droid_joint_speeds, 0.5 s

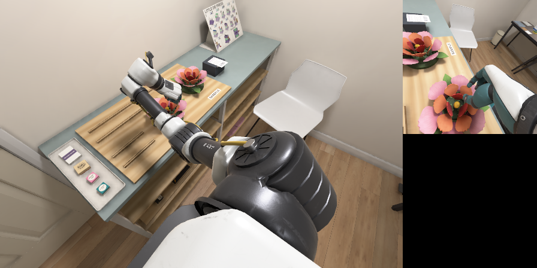R joints 40 16 64 -23 -110 125, 515 -474 156, 30 -14 -95, -72 -68 -13, 9, tips 15 30 125, 16 64 126, 7 44 74, -10 41 66, -22 39 60. Torso joints 446. Base. Head -53 53. Camera 37 -64 691, 36 -48 -80, -80 -60 0

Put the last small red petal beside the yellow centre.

[0.03, 0.01, 0.05, -0.01, -0.07, -0.04, 0.26, 0.002, -0.064, -0.002, -0.001, 0.066, -0.003, 0.000, 0.000, 0.000, 0.000, 0.000, 0.000, 0.000, 0.000, 0.000, 0.000, 0.000, 0.000, 0.000, 0.00, 0.00]
